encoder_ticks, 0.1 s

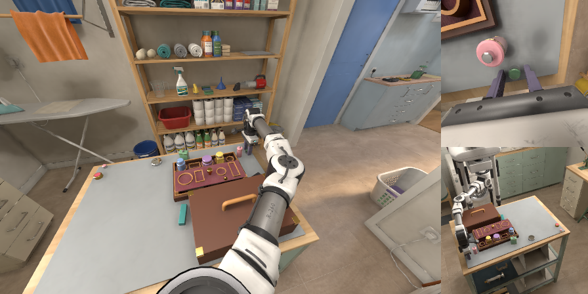R joints 54 90 -90 49 -90 90 -96, 838 -338 27, 1 0 -100, 100 2 1, 40. Torso joints 615. Base. Camera 253 -22 568, 75 -20 -62, -26 -97 0
2661,3076,1026,2602,1028,3070,951,40,615,0,0,2048

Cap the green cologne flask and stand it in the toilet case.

2662,3076,1025,2603,1027,3069,952,12,615,0,0,2048
